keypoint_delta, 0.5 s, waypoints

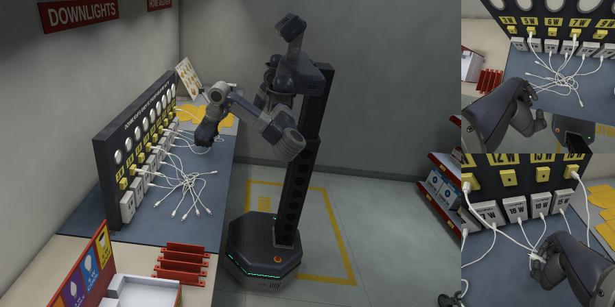R -96 748 1418, -16 86 -49, -72 24 65, 1, tips 19 35 106, 19 56 107, 7 45 63, -11 43 56, -22 41 51. L -41 549 1024, 31 82 48, 73 -53 43, 10, tips 17 -29 106, 18 -65 108, 6 -44 74, -10 -40 66, -21 -39 59. Base. Camera 850, 4 50 86, 100 -8 0

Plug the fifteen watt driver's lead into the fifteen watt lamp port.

R475474531468493500484495500t502513493i502488493m500499500r500500500l500500500 L500500500504497502497502498t500500500i499500500m500500499r500500500l501500499 B500500500
